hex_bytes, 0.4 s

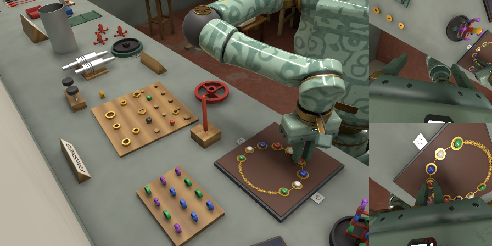R 229 552 482, 0 100 0, -99 -1 -15, 14. L 438 363 290, 0 100 0, -82 0 57, 110. Base. Camera 1450, -6 66 75, 100 8 0

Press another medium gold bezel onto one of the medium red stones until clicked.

8017F771F7FE8097FFDEB800800800800800800000800800800
